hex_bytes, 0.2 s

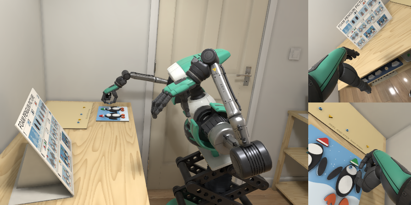R -258 521 1591, 1 100 0, -99 1 -14, 0, tips 18 35 106, 18 57 108, 6 43 69, -10 41 61, -21 40 55. L 79 289 823, -1 100 0, 99 1 13, 96, tips 15 12 123, 21 -106 124, 4 -106 125, -13 -107 122, -28 -104 102. Base. Camera 561, 2 29 96, 100 -7 0

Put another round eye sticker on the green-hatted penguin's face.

800800800800800800FFE800800800800800800800800800800800800800800800800800800800800800000800800800800800800800800800800800800800800800800800800
